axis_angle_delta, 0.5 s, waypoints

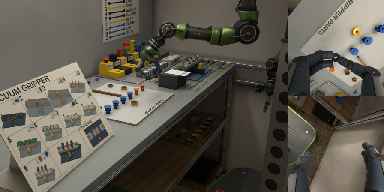R 146 -235 720, 44 -24 -87, 64 -60 49, 126, tips 0 -75 146, 12 74 147, -12 74 147. L 372 509 968, 4 7 -100, 50 86 8, 8, tips 0 12 130, 12 -13 131, -12 -13 131. Base. Camera -655 1587 1440, 65 -67 -35, -71 -70 1

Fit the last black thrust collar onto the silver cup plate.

right position: 0.0 0.0 0.0; rotation: 0.82 0.57 0.06 0.1; thumb: 0.0 0.0 0.0; index: 0.0 0.0 0.0; middle: 0.0 0.0 0.0
left position: 5.2 -20.5 3.0; rotation: -0.11 0.00 -0.99 4.3; gripper: 0.0; thumb: 0.0 -0.6 -0.3; index: 0.0 0.4 -0.2; middle: 0.0 0.4 -0.2
base: 0.0 0.0 0.0
